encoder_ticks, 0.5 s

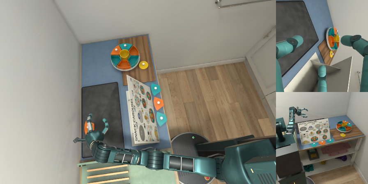R joints 19 84 41 -19 -81 98, 683 -384 258, 1 -91 -41, -78 -27 57, 82, tips 0 -50 152, 43 25 152, -43 25 152. Torso joints 501. Base. Camera 425 -155 1117, -2 -37 -93, -97 21 -6
2269,3003,2512,1829,1121,3167,82,0,-50,152,43,25,152,-43,25,152,501,0,0,2048

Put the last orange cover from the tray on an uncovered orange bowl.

2271,2864,2464,1823,1397,3180,123,0,-72,153,62,36,153,-62,36,153,501,0,0,2048
